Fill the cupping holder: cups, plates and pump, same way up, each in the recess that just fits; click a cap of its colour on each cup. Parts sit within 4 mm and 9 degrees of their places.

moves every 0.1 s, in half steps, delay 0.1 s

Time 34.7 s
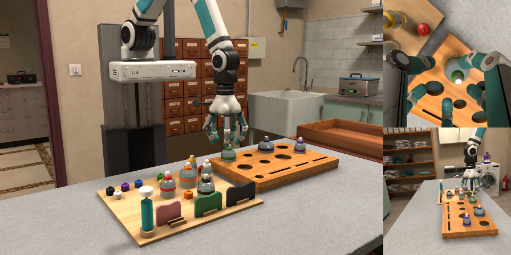C513 R525567495500600500595500532064t500460646i538487646m523532647r476533647l462488647e487419536

R436492431
R434498433
R436500431
R436504431
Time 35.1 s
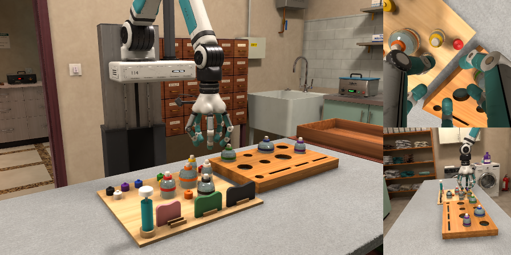C513 R511565480500600500595500531064t500460646i538487646m523532647r476533647l462488647e479419529

R438510434
R451522450
R466528469
R483518486
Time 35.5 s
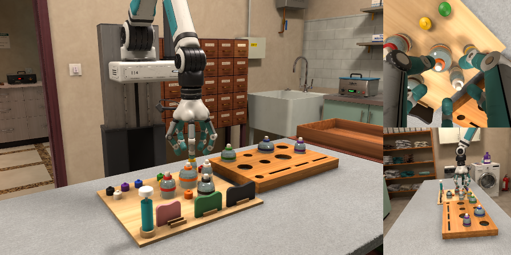C513 R499568466500600500595500532064t500460646i538487646m523532647r476533647l462488647e473424521

hold
hold
hold
hold
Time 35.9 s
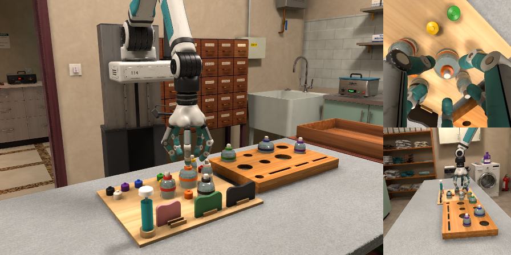C513 R497571464500600500595500531064t500460646i538487646m523532647r476533647l462488647e472426519

hold
R499534501
R499568501
R497568500
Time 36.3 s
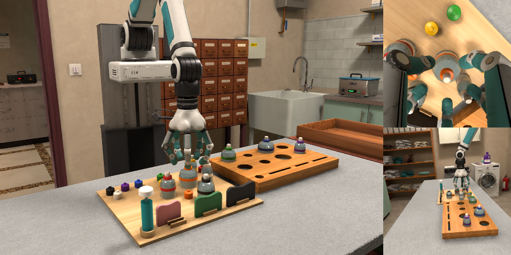C513 R497576464500600500595500531064t500460646i538487646m523532647r476533647l462488647e473428518

R497546500
R497522503
hold
R499498501
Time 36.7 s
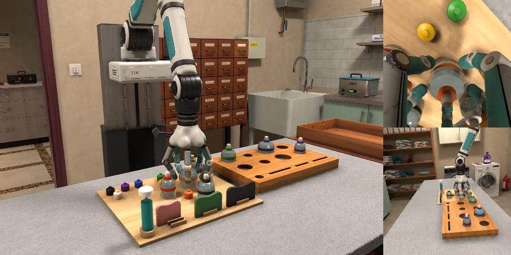C513 R497585464500600500595500531064t500460646i538487646m523532647r476533647l462488647e475435513

hold
Rt500501500i499501500m499499500r501498500l502501500
Rt500505500i495502500m497496500r503496500l505502500
Rt500508500i492503500m495493500r505493500l509503500
Rt500509500i494502500m497496500r503496500l505502500
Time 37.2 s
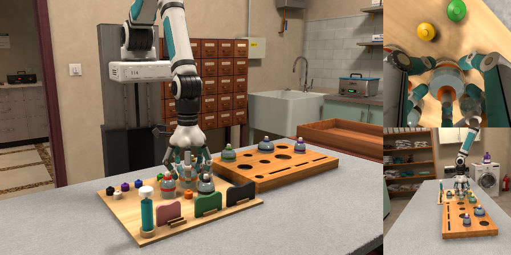C513 R497585464500600500595500531059t500462646i536488646m522530647r478531647l464489647e475436513

Rt500504500i495501500m497496500r503496500l505502500
Rt500502499i497501499m497497499r502497499l505501498
Rt500507497i489503496m492489495r508489495l513503495
Rt500513494i481506491m488483491r512483491l520506491
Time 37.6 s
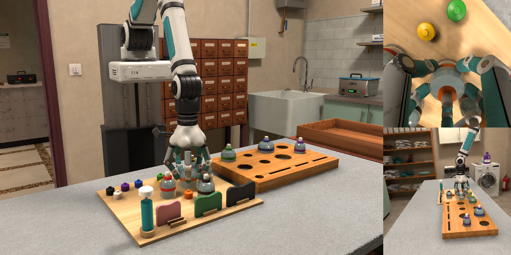C513 R497585464500600500595500531052t500466647i532490647m520528647r480528647l468490647e475435513

R497494500t500515494i479507490m487481490r513482490l522507490
R497478500t500515494m487482490
R499456501
R501426504500502500500l521506490
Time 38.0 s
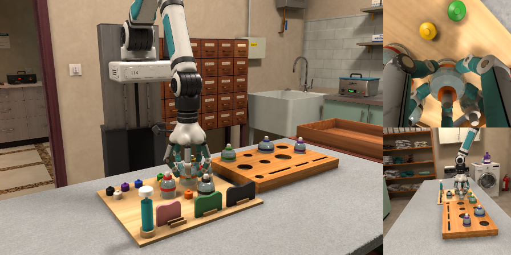C513 R497582464500600500595500531049t500467646i531490646m519526646r481526646l469490646e474434514

R508406509500504500500
R534412520500508500500
R562436535500514500500
R580464545500516500500
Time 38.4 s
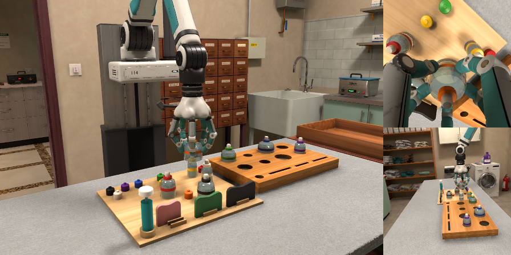C513 R503564467500600499596500527049t500467646i531490646m519526646r481526646l469490646e473422523

R589484548501516499500
R591494550501518499500
R590498552500518500500
R591498550500516500500
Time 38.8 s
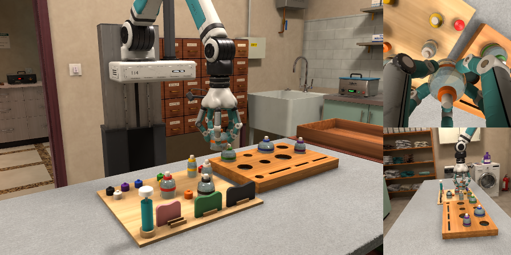C513 R523561477500600499599500513049t500467646i531490646m519526646r481526646l469490646e482420530

R591498550501516499500
R590500552501518499500
R591498550501518499500
R593496549500518497500
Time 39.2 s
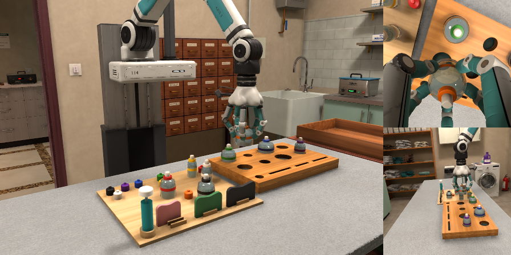C513 R544561489499600500600501500049t500467646i531490646m519526646r481526646l469490646e492423536

R590498549499516499500
R589502550500516500500
R589510550501518499500
R583528545500516497500
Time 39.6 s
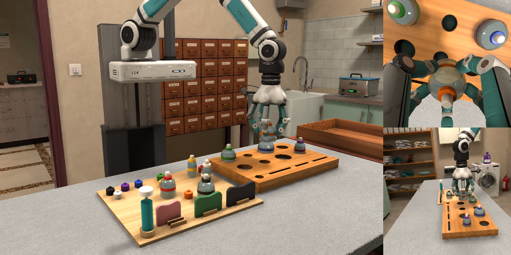C513 R562561498499600499599501489049t500467646i531490646m519526646r481526646l469490646e502428541

R570546540500514497500
R542558526501512499500
R515556510
R501532501499502499500
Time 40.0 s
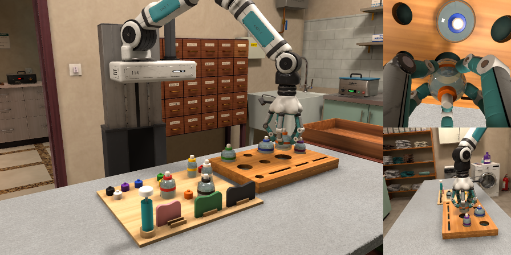C513 R578573507499600500597501477049t500467646i531490646m519526646r481526646l469490646e512439544

R496508501
hold
hold
R497508500501500499500
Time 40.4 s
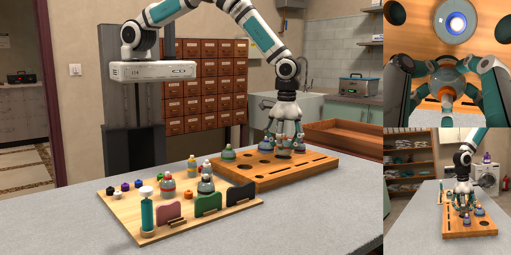C513 R578575507500600499597500476049t500467646i531490646m519526646r481526646l469490646e513442544

R496518499
R496518499
R497514500500500500500
R497516503
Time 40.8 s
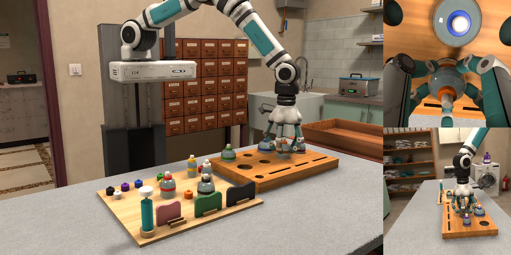C513 R578579507500600500597500476049t500467646i531490646m519526646r481526646l469490646e514444543

R497518503r512484492l521505491
hold
R497500500
hold
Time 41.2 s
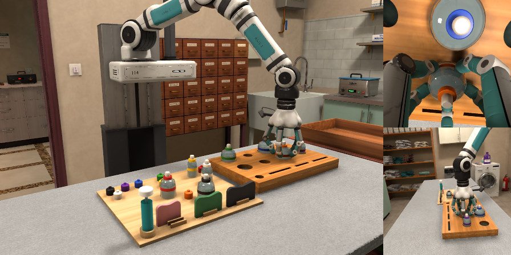C513 R578582507500600500597500476049t500467646i531490646m519526646r481526646l469490646e515447542

hold
Rt500508497i489503496m494491496r507492496l511503496
Rt500499500i499500500m500499500r500499500l501500500
Ri501500500m500501500r500501500l499500500
hold
Rt500499500m500501500r500501500
Ri501500500r499501500l499499500
Rt500495500i505498500m503504500r497504500l495498500
Rt500495500i506498500m504505500r496505500l494497500
Ri504498500m503504500r497503500l495498500
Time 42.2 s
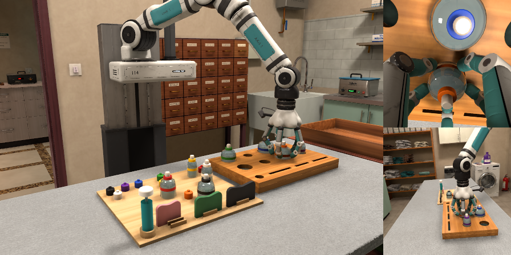C513 R577582507500600500597500476056t500464646i534489646m521529647r479529646l466489647e515447542

Rt500499500i501499500l498499500
hold
hold
R499478501m500499500r501500500l501501500
R494456500t500504499i494502498m496495498r504495498l507503498
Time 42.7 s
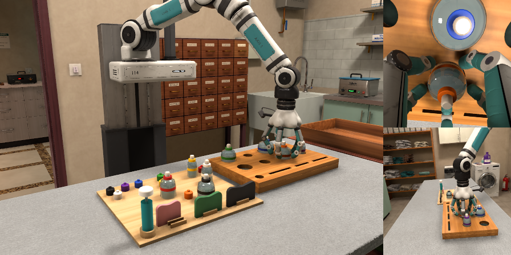C513 R577582507500600500597500476064t500460646i538487646m524533647r476532647l462487647e515447542

R480434491t500501500i499501500m499499500r501499500l501501500
R462424481t500503499i496502499m497496499r503497499l504501499
R440440467t500508498i490504497m494491497r506491497l510503497
R418466457t500500501i501500501m501500501r499501501l499499501
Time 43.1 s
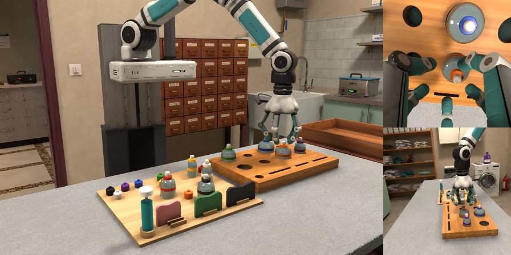C513 R572568504500600500597500476057t500463646i535489646m521530646r479529646l465489646e510437543

R411486452m502503501
R411494452l494498502
R410498451
R410496451t500499500
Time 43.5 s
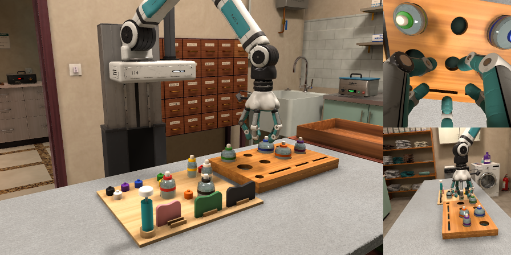C513 R555565494500600500597500476058t500463647i535489646m522530646r478530647l465488647e500429538

R409498452
R409498452
R409498452
R410498451
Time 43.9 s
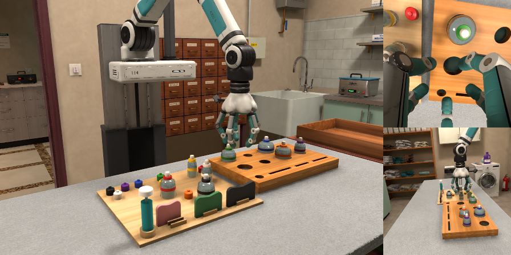C513 R536565483500600500597500476060t500462647i536489647m522531646r478531647l464488647e491425532

R411502452
R414510455
R432522465
R455530477
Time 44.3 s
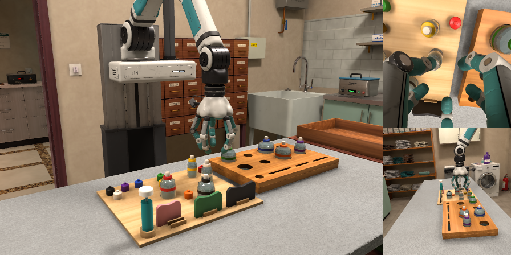C513 R515567471500600500597500476060t500462647i536489647m522531646r478531647l464488647e481424526

R477518488
hold
R499498501
hold
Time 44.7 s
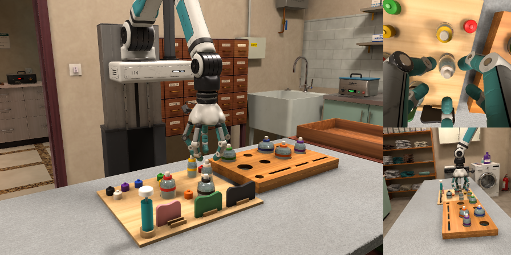C513 R511571469500600500597500476060t500462647i536489647m522531646r478531647l464488647e479426522

hold
R497498500
R496516501t500504500i496501500m498498500r502497500l504501500
R496550501t500506500i495501500m498496500r503496500l505502500
R497566500499500499500r503496500l505502500
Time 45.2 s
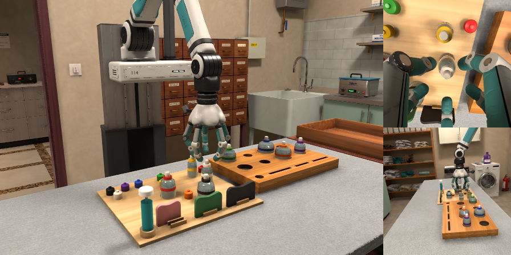C513 R511572469500600500597500476059t500463647i536489647m522531646r478530647l465488647e480427521

R499558501t500505500i495502500m498496500r503496500l505502500
R499534501m497497500r503497500
R497512503t500502499i498501499m499499500r502498499l503501499
Rt500507498i492503497m495494498r506492497l509503497
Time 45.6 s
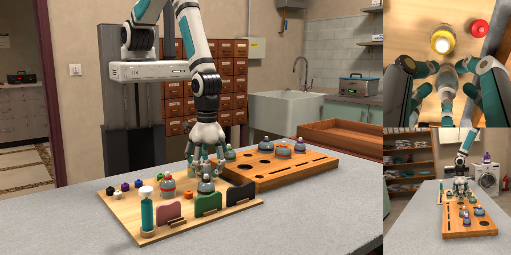C513 R511585469500600500597500476047t500469647i530490647m519526646r481526647l471490647e483436517

R497498500t500501500i499500500m499499500r500499500l501500500
Rt500499501l499500501
Rt500500501i501499501m500500501r500500501l499500501
Rt500504501i496501501m498497501r502497501l504501501
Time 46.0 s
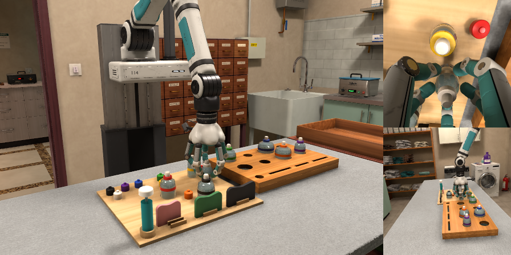C513 R511585469500600500597500476041t500472646i527491646m517524646r484522646l474491646e483436517

Rt500505500i492502500m495493500
Rt500506500i496502500m497496500r503496500l505501500
Rt500506500i495502500m497496500r504495500l506502500
Rt500503498i496502498m498497498r503496498l505502498
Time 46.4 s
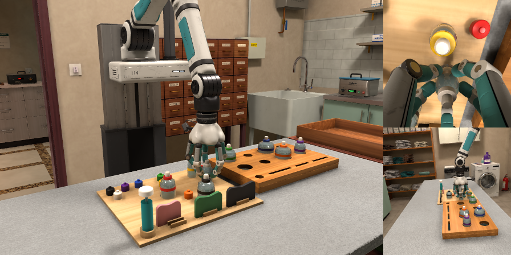C513 R511585469500600500597500476033t500476647i523492647m514520647r485520647l477492647e483436517

Rt500508495i487504493m492489493r508490493l512504493
Rt500510494i484505491m490486491r509487491l515505491
R499488501m491487492
R497470503
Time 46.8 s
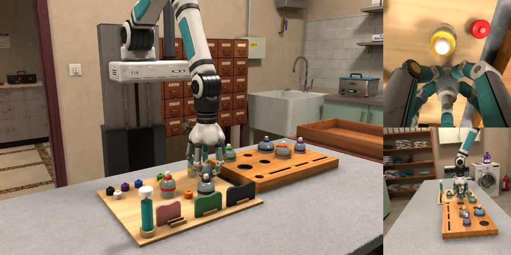C513 R511585469500600500597500476030t500478646i522493646m514519646r487519646l478493646e483436517

R510454507
R532446519m492488493
R556452532
R573472540
